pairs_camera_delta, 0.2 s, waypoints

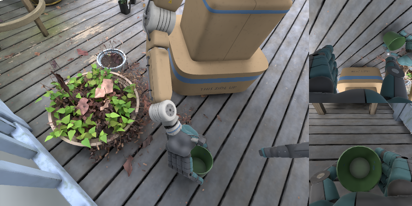R 170 239 604, 54 79 29, -66 61 -43, 92, tips 0 -65 180, 43 54 183, 14 54 183, -14 54 183, -43 54 183. L 412 130 431, -8 33 94, -99 7 -11, 156, tips 0 97 180, 43 -93 183, 14 -93 183, -14 -93 183, -43 -93 183. Camera 729, 6 -52 -85

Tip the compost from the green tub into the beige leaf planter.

R: position x=+1 y=+12 z=+18 rotation rx=+0.2 ry=-0.1 rz=+0.3 grip=-15 thumb thumb_x=+0 thumb_y=+12 thumb_z=+0 index index_x=+0 index_y=-5 index_z=+0 middle middle_x=+0 middle_y=-5 middle_z=+0 ring ring_x=+0 ring_y=-5 ring_z=+0 little little_x=+0 little_y=-5 little_z=+0 | L: position x=+0 y=+0 z=+0 rotation rx=+0.1 ry=+0.0 rz=+0.0
